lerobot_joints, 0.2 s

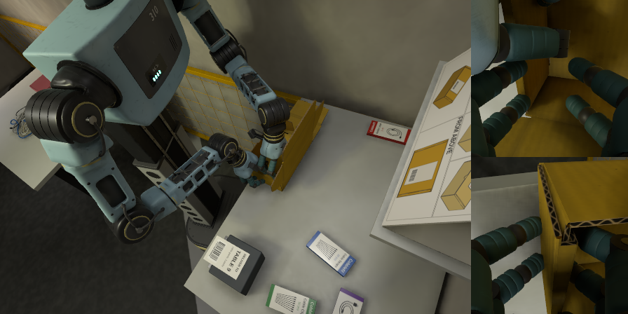R joints 1 25 -64 106 -3 -70 -4, 289 -36 34, 32 12 -94, 27 94 21, 5, tips 18 -11 128, 19 10 128, -19 10 127, -19 -11 128. L joints 12 8 -48 94 25 -86 -61, 341 -24 83, -4 -24 -97, 33 91 -24, 32, tips 18 23 131, 19 -25 129, -19 -25 131, -19 23 131. Torso joints 871. Base. Camera 515 -429 854, -34 46 -82, 93 29 -22
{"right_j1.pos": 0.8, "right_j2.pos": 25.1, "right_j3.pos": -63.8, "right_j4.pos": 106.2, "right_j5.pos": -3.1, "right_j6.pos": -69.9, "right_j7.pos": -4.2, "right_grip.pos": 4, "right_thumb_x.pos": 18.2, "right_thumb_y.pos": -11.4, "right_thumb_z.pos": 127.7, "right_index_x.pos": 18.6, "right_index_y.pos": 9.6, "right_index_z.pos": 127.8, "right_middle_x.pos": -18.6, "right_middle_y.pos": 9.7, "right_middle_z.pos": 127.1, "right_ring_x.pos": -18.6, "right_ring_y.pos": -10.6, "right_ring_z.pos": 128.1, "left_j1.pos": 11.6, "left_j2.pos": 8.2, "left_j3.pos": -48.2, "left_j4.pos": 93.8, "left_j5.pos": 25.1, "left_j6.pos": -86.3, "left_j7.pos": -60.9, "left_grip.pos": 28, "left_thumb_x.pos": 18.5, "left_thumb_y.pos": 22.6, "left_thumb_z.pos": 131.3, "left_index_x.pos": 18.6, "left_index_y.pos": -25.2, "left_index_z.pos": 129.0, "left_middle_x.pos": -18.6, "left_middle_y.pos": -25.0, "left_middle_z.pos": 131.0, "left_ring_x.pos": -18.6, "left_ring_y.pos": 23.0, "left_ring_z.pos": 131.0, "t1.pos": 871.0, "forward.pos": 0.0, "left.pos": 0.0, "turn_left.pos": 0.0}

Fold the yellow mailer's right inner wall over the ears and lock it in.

{"right_j1.pos": 0.9, "right_j2.pos": 25.1, "right_j3.pos": -63.8, "right_j4.pos": 106.6, "right_j5.pos": -2.9, "right_j6.pos": -70.3, "right_j7.pos": -4.2, "right_grip.pos": 0, "right_thumb_x.pos": 18.2, "right_thumb_y.pos": -3.9, "right_thumb_z.pos": 124.6, "right_index_x.pos": 18.6, "right_index_y.pos": 2.5, "right_index_z.pos": 124.6, "right_middle_x.pos": -18.6, "right_middle_y.pos": -10.6, "right_middle_z.pos": 114.7, "right_ring_x.pos": -18.6, "right_ring_y.pos": 5.2, "right_ring_z.pos": 120.4, "left_j1.pos": 11.3, "left_j2.pos": 8.0, "left_j3.pos": -49.7, "left_j4.pos": 91.5, "left_j5.pos": 22.3, "left_j6.pos": -84.2, "left_j7.pos": -60.2, "left_grip.pos": 26, "left_thumb_x.pos": 18.5, "left_thumb_y.pos": 22.8, "left_thumb_z.pos": 131.6, "left_index_x.pos": 18.6, "left_index_y.pos": -23.3, "left_index_z.pos": 132.6, "left_middle_x.pos": -18.6, "left_middle_y.pos": -23.0, "left_middle_z.pos": 131.0, "left_ring_x.pos": -18.6, "left_ring_y.pos": 23.4, "left_ring_z.pos": 131.2, "t1.pos": 869.1, "forward.pos": -0.1, "left.pos": 0.0, "turn_left.pos": 0.0}
